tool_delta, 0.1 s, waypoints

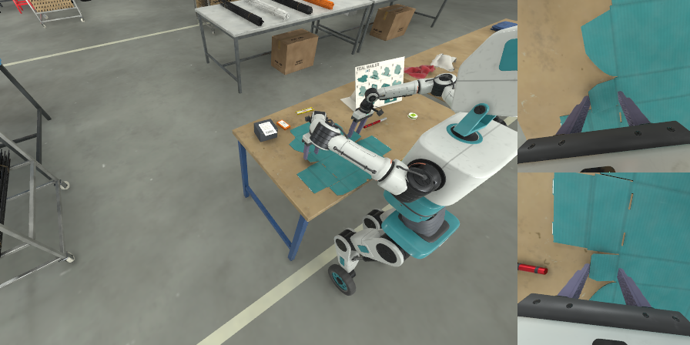R 587 896 1033, -3 100 -2, -85 -4 -52, 67. L 291 896 855, 4 100 2, 85 -5 52, 67. Base. Camera 1721, -1 78 63, 100 1 0

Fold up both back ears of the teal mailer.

R501511489498500500499 L499511489498500500499 B500500500
